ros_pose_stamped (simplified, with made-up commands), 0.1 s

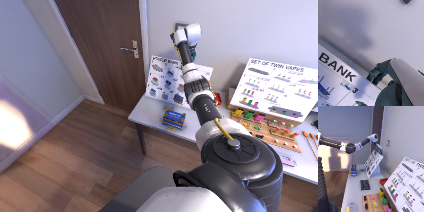R 507 -646 247, -9 15 -98, 50 -85 -17, 44, tips 15 17 124, 24 76 125, 7 76 125, -10 41 64, -21 39 58. Base. Head -39 47. Camera 71 -57 646, 50 -43 -75, -64 -77 2
pose: {position: {x: 0.5070, y: -0.6463, z: 0.2468}, orientation: {x: -0.962, y: -0.260, z: 0.022, w: 0.084}}
gripper: {position: 0.0437}
thumb: {thumb_x: 0.0149, thumb_y: 0.0174, thumb_z: 0.1239}
index: {index_x: 0.0237, index_y: 0.0764, index_z: 0.1254}
middle: {middle_x: 0.0067, middle_y: 0.0759, middle_z: 0.1252}
ring: {ring_x: -0.0097, ring_y: 0.0408, ring_z: 0.0643}
little: {little_x: -0.0215, little_y: 0.0395, little_z: 0.0576}
base: {forward: 0.0000, left: 0.0000, turn_left: 0.000}
head: {pan: -0.689, tilt: 0.820}

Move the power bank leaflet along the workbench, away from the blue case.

pose: {position: {x: 0.5078, y: -0.6472, z: 0.2551}, orientation: {x: -0.962, y: -0.260, z: 0.022, w: 0.083}}
gripper: {position: 0.0443}
thumb: {thumb_x: 0.0149, thumb_y: 0.0175, thumb_z: 0.1239}
middle: {middle_x: 0.0073, middle_y: 0.0763, middle_z: 0.1253}
ring: {ring_x: -0.0097, ring_y: 0.0407, ring_z: 0.0654}
little: {little_x: -0.0213, little_y: 0.0396, little_z: 0.0583}
